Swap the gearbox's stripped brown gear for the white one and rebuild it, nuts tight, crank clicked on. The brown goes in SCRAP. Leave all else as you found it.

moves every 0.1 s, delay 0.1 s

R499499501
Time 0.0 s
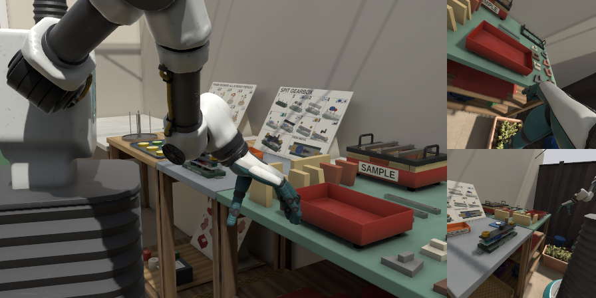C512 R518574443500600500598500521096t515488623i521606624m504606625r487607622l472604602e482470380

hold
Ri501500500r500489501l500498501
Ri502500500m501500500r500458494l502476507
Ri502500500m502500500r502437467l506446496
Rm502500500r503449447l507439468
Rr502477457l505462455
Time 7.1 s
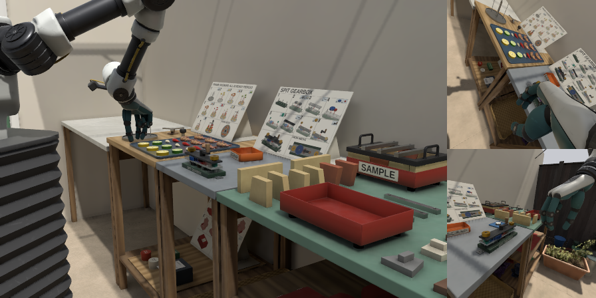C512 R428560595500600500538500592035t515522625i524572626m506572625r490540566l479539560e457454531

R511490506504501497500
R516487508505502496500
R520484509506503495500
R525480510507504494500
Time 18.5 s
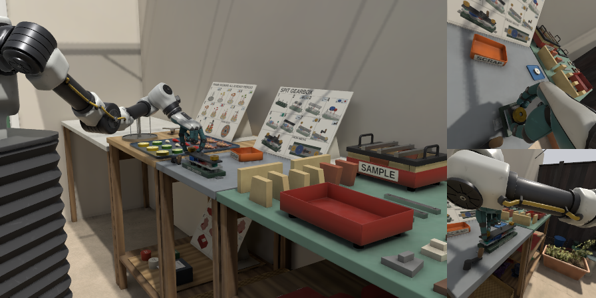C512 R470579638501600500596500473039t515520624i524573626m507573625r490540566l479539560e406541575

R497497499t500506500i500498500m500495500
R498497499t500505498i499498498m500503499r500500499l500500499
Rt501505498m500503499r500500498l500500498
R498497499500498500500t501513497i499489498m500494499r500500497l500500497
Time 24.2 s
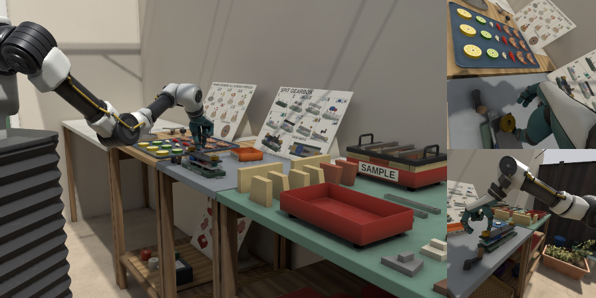C512 R476578644499600500530500595046t502515623i524576625m507576625r490540566l479539559e423548560

R473496508t512502501
R475497489t510500501
R485500476t509497501
R501501471t506494501
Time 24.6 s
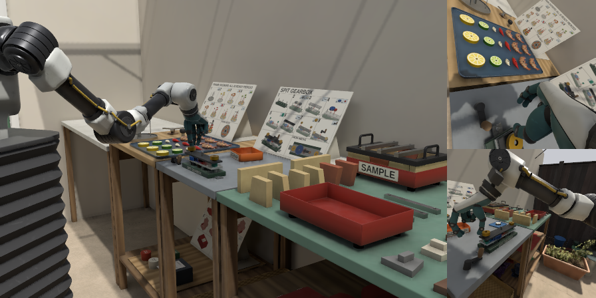C512 R469577649500600500529500596038t512523623i524576625m507576625r490540566l479539559e418548563

R515500478t502491501
R524499491t498493501
R523499506t493495500
R515498519t491502500
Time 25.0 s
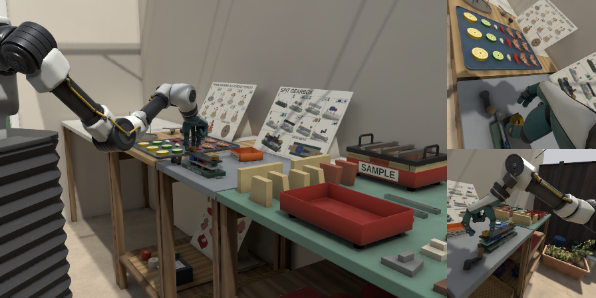C512 R470578642500600500530500595046t524516625i524576625m507576625r490540566l479539559e421552557

R500498524t491510500
R484497524t496515500
R474498511t503516500
R471498494t510514500
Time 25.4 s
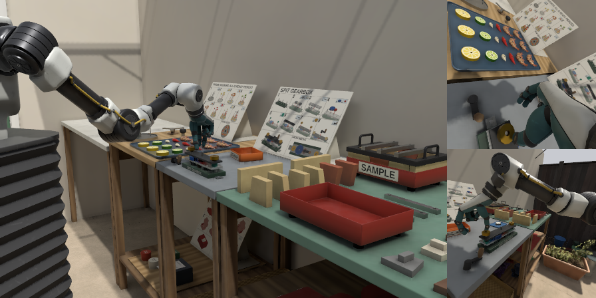C512 R475578648500600500530500596052t504510624i524576625m507576625r490540566l479539559e421546563

R480499478t515505501
R499499471t509499500
R516499478t505496500
R525499491t501495501
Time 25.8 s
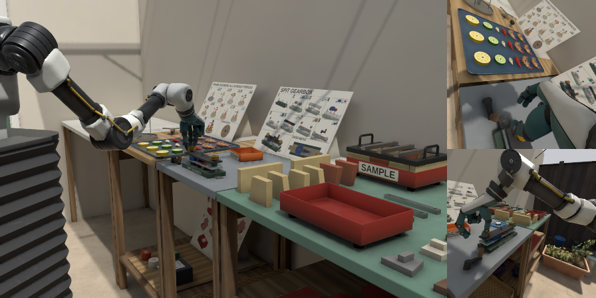C512 R467577644500600500529500596036t518525623i524576625m507576625r490540566l479539559e418552559

R525500506t494495501
R517499519t489500501
R506498524500505499500t488511500
R493498523501515499500t494518499
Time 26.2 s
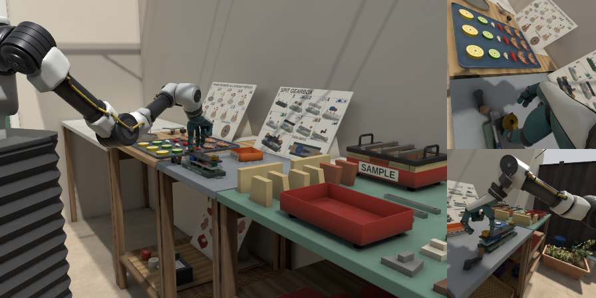C512 R475578643499600499530501595058t519504625i524576625m507576625r490540566l479539559e423548560

R485499516500523500500t502515499
R483498510500527500500
R489496505501523499500t503500500
Rt502496501
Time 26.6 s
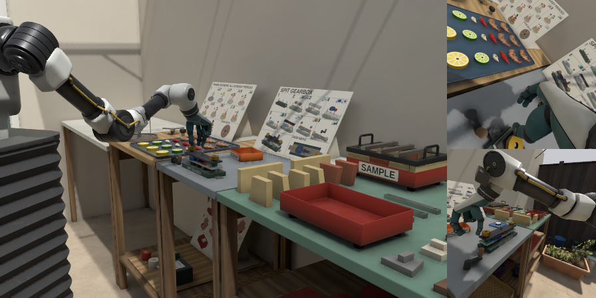C512 R472578651499600499551501586038t513523624i524576625m507576625r490540566l479539559e416547566

R499499500t502495501
hold
Rt500498500
R497498498500502500500
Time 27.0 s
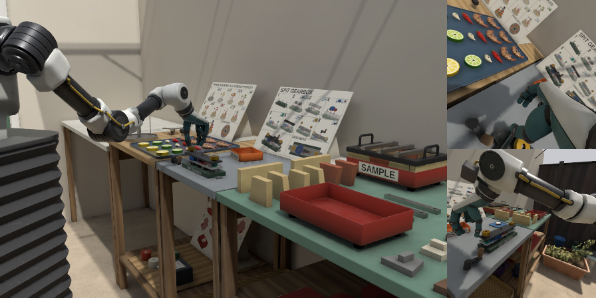C512 R471578651500600500561500579042t515519624i524576625m507576625r490540566l479539559e413547567

R493498490500513500500t500499500
R490498481499526500500
R490499474500536500500
R494498472500539500500t500501500
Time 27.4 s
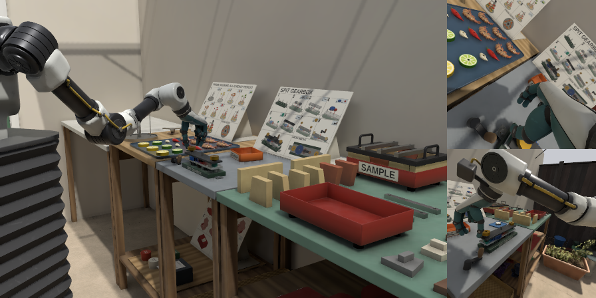C512 R470578648500600500572500569044t515518624i524576625m507576625r490540566l479539559e410549566

R499499475500537500500t500506499i500498500m500498500
R502498480499531500500t500505500i500496500m500496500
R503498488499519500500t500504500m500496500
R501498494499509500500t500503500i500496500m500496500
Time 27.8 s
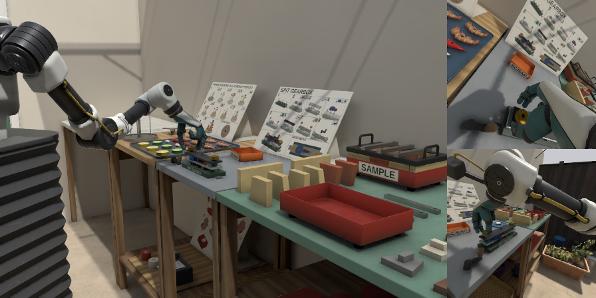C512 R469578640500600501594500534040t515521624i524575625m507575625r490540566l479539559e405552566

Rt500503500i500496500m500496500
R498499499500499500500t500503500i500496500m500496500
R498499500500492500500t500503500i500496500m500496500
R498499499500483500500t500504500i500496500m500496500
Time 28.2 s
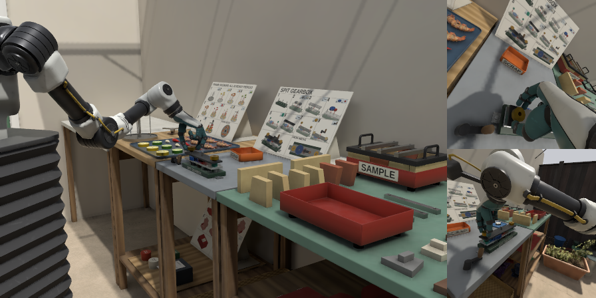C512 R470578638500600500598500522030t515524624i524569625m507570625r490540566l479539559e405551566

R499498499500472500500i500496500m500496500
R499498499500464500500t500499500i500496500m500501500
R499498499500458500500i500496500m500501500
R499498499500458499500t500504499i499500500m500498500
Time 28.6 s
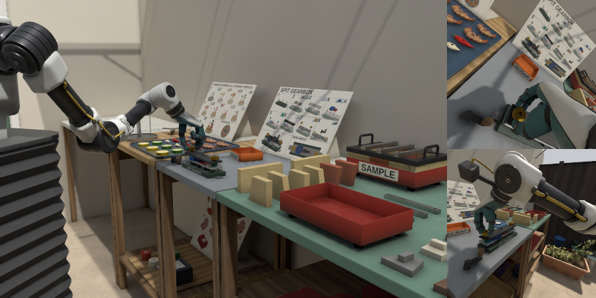C512 R469578638500600500589500545024t515527624i524565625m507566625r490540566l479539559e407555561

R499497499501465499500t500511498i499497499m499494499r500500498l500500498
R499496499501473500500t501517496i499494498m499492498r500500497
R499495500501485501500t501517496i499492498m499492497l501500497
R499495500t501517495i499491497m500491496r500500497
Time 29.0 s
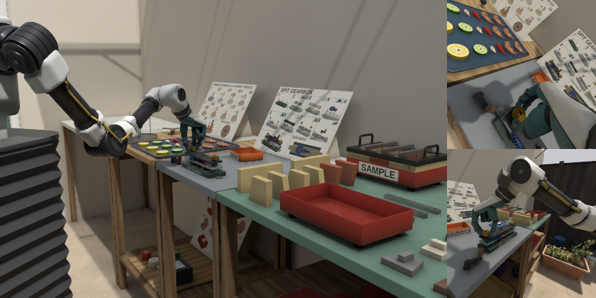C512 R469578638500600500554500584022t516528624i524564625m506565625r490540564l478539558e414556555

R499495500500499500500r500500497l501501498
Rl501501498
Rm500492497r500500497l500500498
Rt500517495l500500498
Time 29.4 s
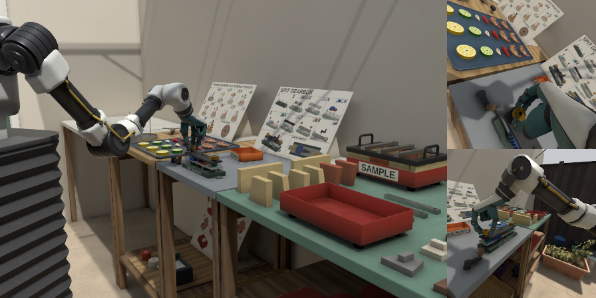C512 R469577638500600500549500587021t516528624i524563625m506565625r490540561l479540555e416556555

hold
Rr500501498l500501498
R499496499
R499489499500498500500
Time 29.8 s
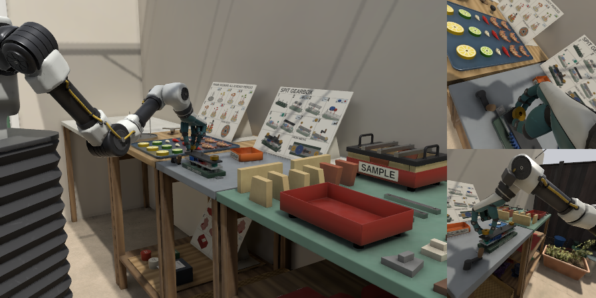C512 R469577638500600500549500587021t515528624i524563625m506565625r491540559l479540553e416556555

R501482498500496500500i499493498r499501498l500501499
R510480492500492500500
R521484484500488500500
R535491473500483500500m499491497r500502499
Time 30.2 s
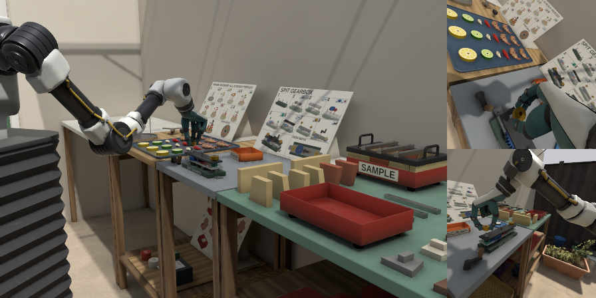C512 R471572637500600500545500589021t515529624i524563625m507565625r490542556l478542551e419554555

R543497468500478500500
R546506465500475500500
R545512466501474500500
R542522468501475500500
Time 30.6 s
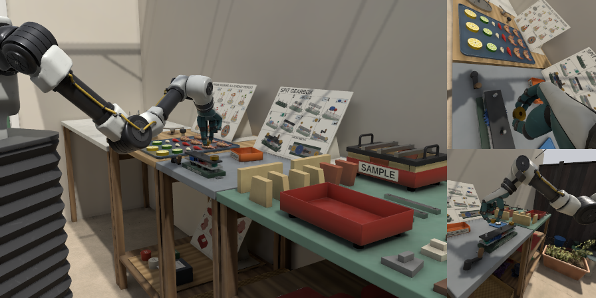C512 R486571627500600499520501598021t515529624i524563625m506565625r490543556l478542551e435549545

R537529472501477500500
R526536480500480500500
R515538487500484500500
R505532494500491499500
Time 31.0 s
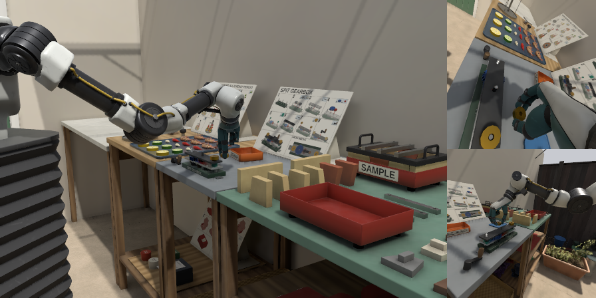C512 R501582616499600500489500599021t515529624i524563625m506565625r490543556l478542551e446540541

R501523497
R499511499
R498503499
hold
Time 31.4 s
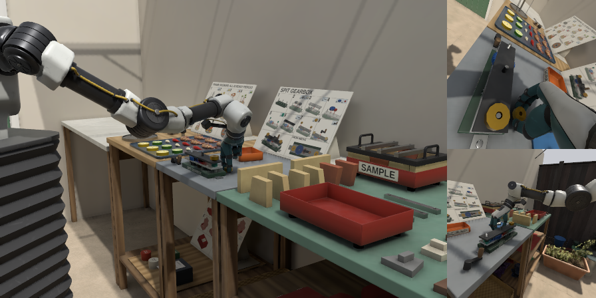C512 R502592615500600500482500598021t515529624i524563625m506565625r490543556l478542551e446538544

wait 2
Rt501508498i499496499m500495498
R498498499t500501500i500500501m500499500
R498497499t500498500i500502500m500502500
R498495499t500496500i500504500m500504500
R498487499t500493500i500509500m500508500r500499502l500499502
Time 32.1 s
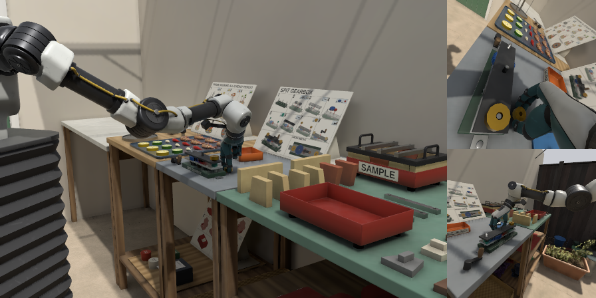C512 R502592615500600500482500598024t514527624i524564626m506566625r490543556l478542551e446538544

R499479499500502500500t500493500i500508500r500496503l500498504
R498473498500513500500t500496500r500499505l500499503
R497472497500525500500m501501500r500499503l501499505
R495472496500534500500r500501505
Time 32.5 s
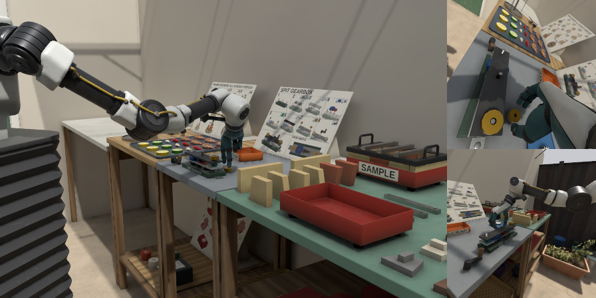C512 R502586615500600500491500600039t514520624i524573625m506574626r490541560l478540555e446539542

R494472495501540500500t501500500r500499505l501499504
R492473493501544501500l500500502
R489475491500549501500r500500502
R487476487500553500500r500500501
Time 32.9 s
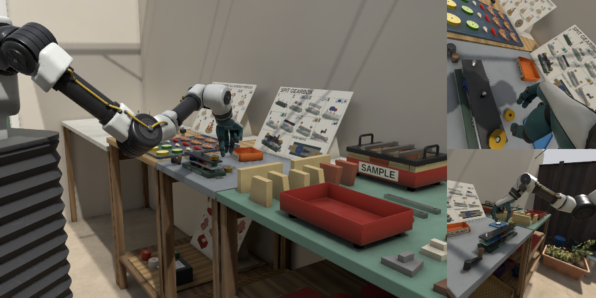C512 R500576613500600500542500591039t515520624i524573625m507574626r490540565l479539559e443548532

R484482483500556500500
R481487480500558500500
R481499480499558501500
R482510482499557501500
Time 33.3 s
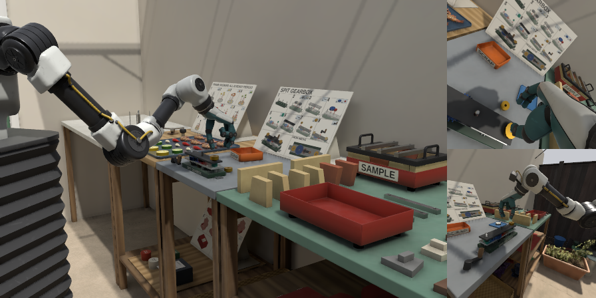C512 R495570606500600501592500540039t515520624i524573625m507574626r490540566l478539559e433556535

R487519487498550500500
R493522493498541500500t500502500i500498500m500497500
R497518498499526500500t500512500i500489500m500487500
R498510499499513500500i500489500
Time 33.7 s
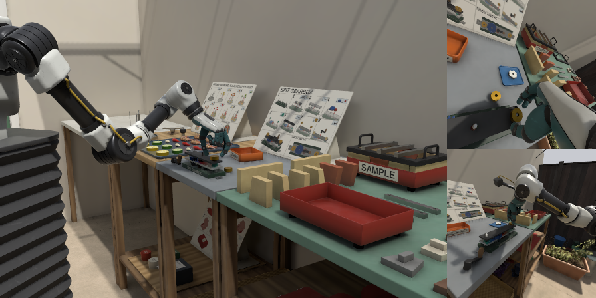C512 R491577602500600500598500480036t515521624i524572625m507572626r490540566l478539559e423558545

R498503499t500505499i499498500m499497499
Rt501515495i499496498m499495496r500500498l500500499
R499500499500492501500t502527490i498490496m499489494r500500497l501500497
R499499500500481500500t503531488i498486495m499486494
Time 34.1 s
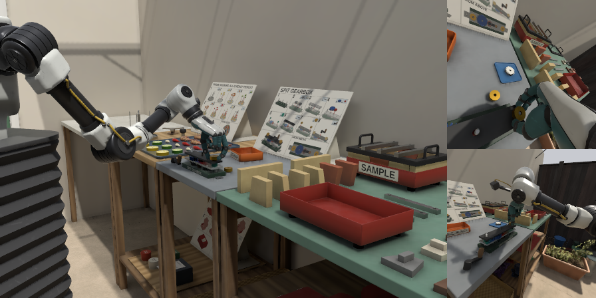C512 R491579602500600500597500474022t516528624i524566625m506566625r490540565l478539559e421557547

R500498499500466500500t502529488r500500497
R500498499500453500500t502530488i498485496m500485494r500500497l500500498
R500498499500444500500l500500498
R500498499500440500500r500500497l500501498
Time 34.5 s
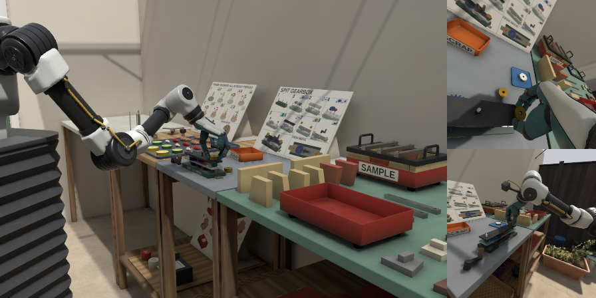C512 R491579602500600500598501520020t516529624i524564625m506565624r490540561l479540555e424560538

R499499499501440500500
R499499500501440500500t501531487i498487495r500501497l500501498
R499498500501448500500
R499498500501459500500
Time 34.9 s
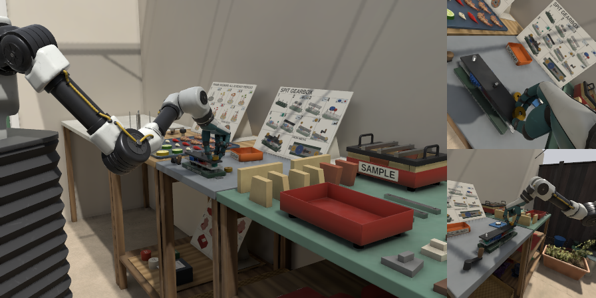C512 R491579602500600499557501582020t516529624i524564625m506565624r490541558l479541553e437556518

R499498500501474500500r499501499l500501498
R499498500501487500500
hold
Rt501526490i498489496m499488495r500501499
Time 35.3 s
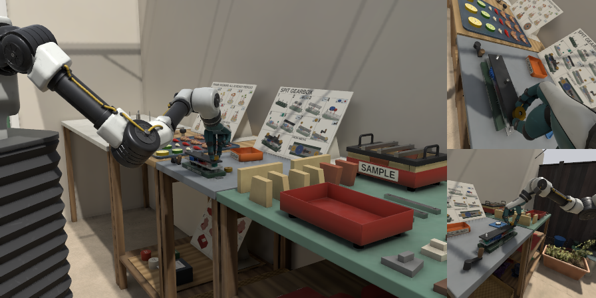C512 R491579602500600500529500596020t516529624i524564625m506565625r490542557l478542551e444550513

Rt500521493i498491497m499490496
R500498502t500514496i499494498m500493498
R501498505t500503500i500498500m501498500
R504498508t500499500i500501500m501501500r500499501
R513498512t500498499i500504500m500504500
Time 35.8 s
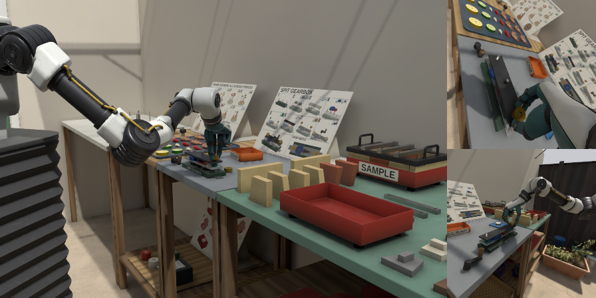C512 R491578602500600500529500596023t516526625i524563625m506564625r490542556l478542551e444550513

R520498517t500497499i500508500m500508500l500500501
R516499524t499497499i500510501m500510501r500499504l500499504
R504499529t499501499i500508501l500499503
R486498526m500504500r500499507l501498505
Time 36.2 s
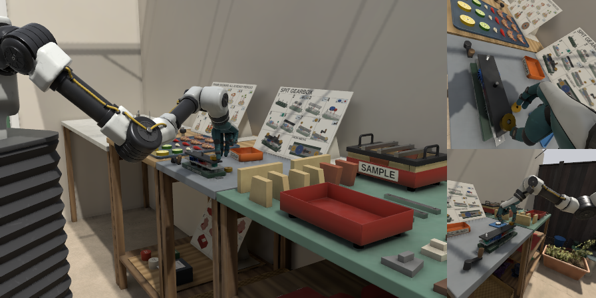C512 R497579608500600500529500596046t512513624i524573625m507573625r490541559l478541553e444549523

R475497516t505506500i500502500l500499503
R471498498t510505501r500500504l500500503
R478499481t512498501r500500502l500500502
R495500472t508495501
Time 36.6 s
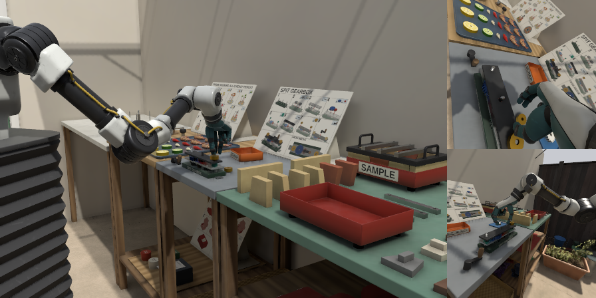C512 R490578613500600500528500596037t514524623i524576625m507576625r490540565l478540557e440552528

R511499475t503493501r500500501
R521499489t499495501l501500501
R523499503t494496501
R517499517t492500500
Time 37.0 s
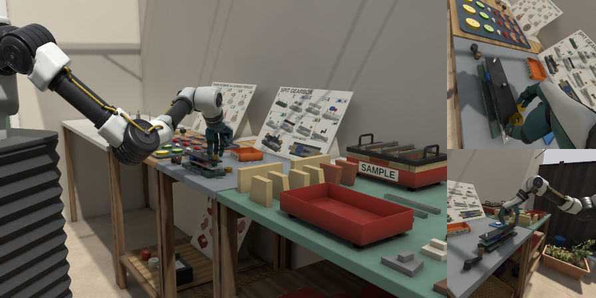C512 R494578605500600500529500596049t524512625i524576625m507576625r490540566l479540559e443550519

R505498525t491507500l500499501
R487497526t494512499
R475497517t501515500
R472497500t509514500
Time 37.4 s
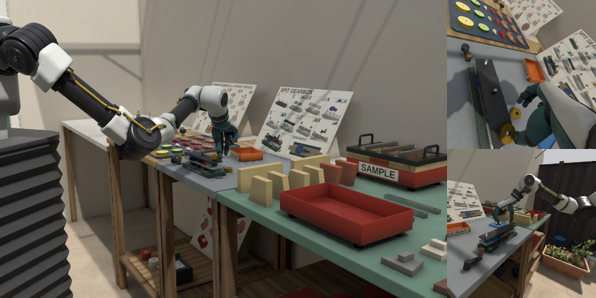C512 R496578612500600500529500596049t503512623i524576625m507576625r490540566l479539560e442550528

R477499483t515506501
R493499473t512498501
R509500475t507492502
R522500487t502489502
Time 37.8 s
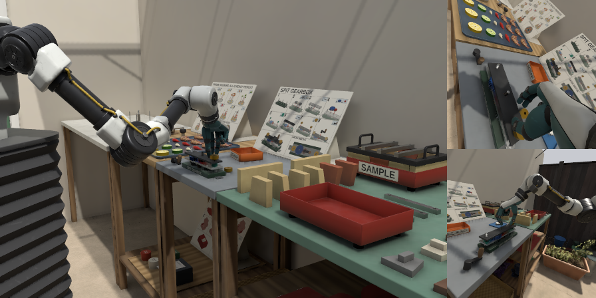C512 R489577608500600500529500596032t521529623i524576625m507576625r490540566l479539560e441552522

R525501501t495488502
R519500515t488490501
R509500522t484497501
R493499524t480510500
